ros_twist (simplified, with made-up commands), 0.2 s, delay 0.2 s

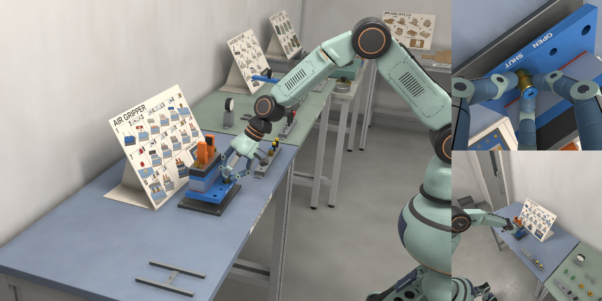R 604 133 73, 42 26 -87, 74 45 49, 15, tips 0 -19 144, 12 8 145, -11 7 146. Base. Camera 164 1418 768, 30 -86 -41, -94 -34 3

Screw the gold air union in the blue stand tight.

twist: {linear: {x: 0.000, y: 0.001, z: 0.003}, angular: {x: -0.01, y: 0.02, z: -0.60}}
gripper: {position: 0.000}
thumb: {thumb_x: 0.000, thumb_y: -0.005, thumb_z: 0.004}
index: {index_x: 0.000, index_y: 0.000, index_z: 0.000}
middle: {middle_x: 0.000, middle_y: 0.000, middle_z: 0.000}
cmd_vel: {linear: {x: 0.000, y: 0.000}, angular: {z: 0.00}}
